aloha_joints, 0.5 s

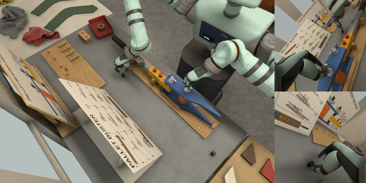R joints 134 67 -123 115 -130 87 -86, 555 -254 901, 0 0 -100, 70 -71 0, 16, tips 13 20 104, 13 60 106, 5 36 62. L joints 106 64 -57 127 110 -99 93, 463 69 1013, 0 0 -100, -89 45 0, 5, tips 14 -28 104, 13 -54 105, 6 -38 53. Torso joints 142. Base. Camera 898 191 1669, -35 -35 -87, -69 73 -1
[1.844, 1.115, -0.989, 2.211, 1.921, -1.723, 1.619, 0.06, 0.014, -0.028, 0.104, 0.013, -0.054, 0.105, 0.006, -0.038, 0.053, 2.347, 1.168, -2.150, 2.001, -2.275, 1.524, -1.504, 0.20, 0.013, 0.020, 0.104, 0.013, 0.060, 0.106, 0.005, 0.036, 0.062, 0.142, 0.000, 0.000, 0.000]

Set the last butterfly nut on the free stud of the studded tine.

[1.824, 1.113, -0.996, 2.226, 1.892, -1.713, 1.626, 0.00, 0.015, -0.036, 0.102, 0.014, -0.047, 0.103, 0.005, -0.037, 0.054, 2.347, 1.168, -2.150, 2.001, -2.275, 1.524, -1.504, 0.20, 0.013, 0.020, 0.104, 0.013, 0.059, 0.106, 0.005, 0.037, 0.062, 0.142, 0.000, 0.000, 0.000]
